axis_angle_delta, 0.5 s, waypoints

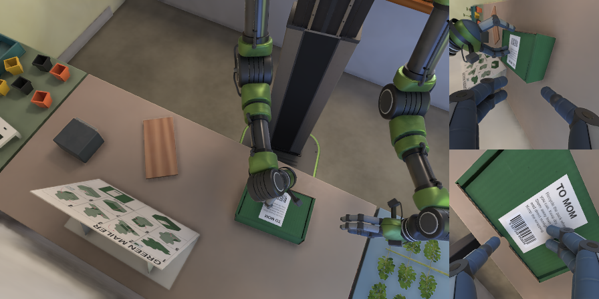R 464 0 961, -4 5 -100, 84 -54 -6, 69, tips 0 -45 146, 12 41 147, -12 40 147. L 525 215 1029, 5 -81 -58, -4 58 -82, 50, tips 0 34 145, 12 -33 147, -12 -33 146. Base. Camera 820 -75 1936, -42 -12 -90, -30 95 1

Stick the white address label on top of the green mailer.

right position: 4.3 0.1 0.2; rotation: -0.69 -0.64 0.33 3.2; gripper: 7.1; thumb: 0.0 0.0 0.0; index: 0.0 0.2 0.0; middle: 0.0 0.3 0.0
left position: -0.1 0.0 0.0; gripper: 5.0; thumb: 0.0 0.0 0.0; index: 0.0 0.1 0.0; middle: 0.0 0.0 0.0
base: 0.0 0.0 0.0
